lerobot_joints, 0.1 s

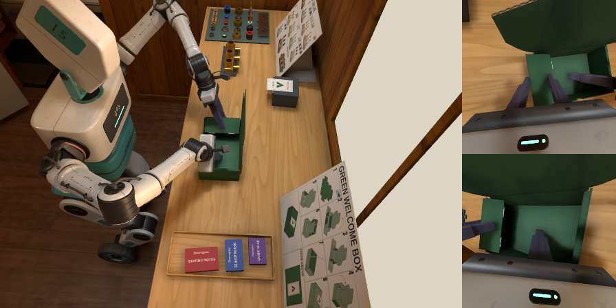R joints 116 30 -120 105 -71 36 66, 496 -1 19, 23 50 -83, 5 -86 -51, 0. L joints 131 40 -122 113 -77 57 71, 493 133 77, 35 -18 -92, 5 -98 21, 47. Torso joints 246. Base. Camera 595 -702 1029, -4 58 -81, 99 11 2
{"right_j1.pos": 115.6, "right_j2.pos": 30.1, "right_j3.pos": -119.7, "right_j4.pos": 104.7, "right_j5.pos": -71.4, "right_j6.pos": 36.3, "right_j7.pos": 65.9, "right_grip.pos": 0, "left_j1.pos": 131.0, "left_j2.pos": 40.2, "left_j3.pos": -122.1, "left_j4.pos": 112.9, "left_j5.pos": -77.4, "left_j6.pos": 57.5, "left_j7.pos": 71.5, "left_grip.pos": 37, "t1.pos": 246.4, "forward.pos": 0.0, "left.pos": 0.0, "turn_left.pos": 0.0}

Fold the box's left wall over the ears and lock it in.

{"right_j1.pos": 115.3, "right_j2.pos": 29.7, "right_j3.pos": -120.0, "right_j4.pos": 104.6, "right_j5.pos": -71.7, "right_j6.pos": 36.2, "right_j7.pos": 65.8, "right_grip.pos": 0, "left_j1.pos": 129.4, "left_j2.pos": 44.9, "left_j3.pos": -121.8, "left_j4.pos": 114.1, "left_j5.pos": -76.3, "left_j6.pos": 52.5, "left_j7.pos": 70.8, "left_grip.pos": 37, "t1.pos": 245.6, "forward.pos": 0.0, "left.pos": 0.2, "turn_left.pos": 0.0}
